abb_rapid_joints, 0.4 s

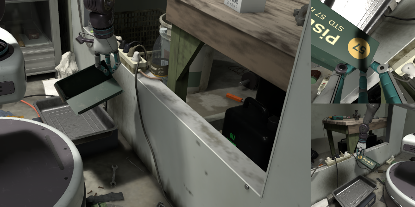R joints -30 59 98 12 19, 432 216 337, 16 9 -98, 97 19 18, 0, tips 0 -9 124, 4 3 122, -4 2 121. Torso joints 182. Camera 32 -799 840, 43 76 -49, 88 -46 5
MoveAbsJ [-30.1,59.1,98.3,11.8,18.6], vmax, fine, tool0;
g_MoveTo 0.0;
Set_thumb [0.0,-8.6,123.6];
Set_index [4.4,2.6,122.1];
Set_middle [-3.6,2.1,120.9];
Set_torso [181.6];

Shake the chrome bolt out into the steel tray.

MoveAbsJ [-35.8,64.5,96.3,4.4,51.7], vmax, fine, tool0;
g_MoveTo 27.6;
Set_thumb [0.0,16.5,106.5];
Set_index [-19.9,-12.0,98.6];
Set_middle [19.4,-10.8,100.7];
